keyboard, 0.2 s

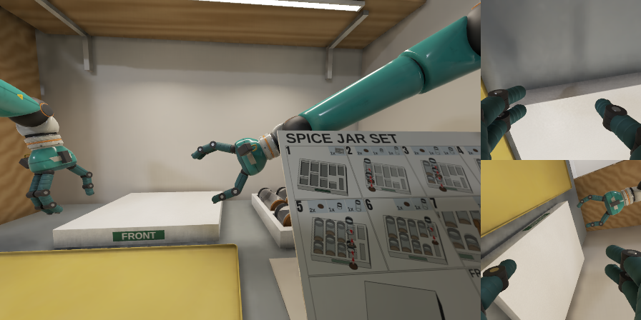R -78 70 391, -89 44 11, -41 -88 24, 100, tips 0 -59 145, 12 58 147, -12 58 146. L -468 142 438, 16 97 19, 5 -20 98, 77, tips 0 47 146, 12 -47 147, -12 -47 146. Base. Camera 236, 0 8 100, 100 0 0

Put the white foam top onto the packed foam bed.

R> a6 r3 w40 e10 x1
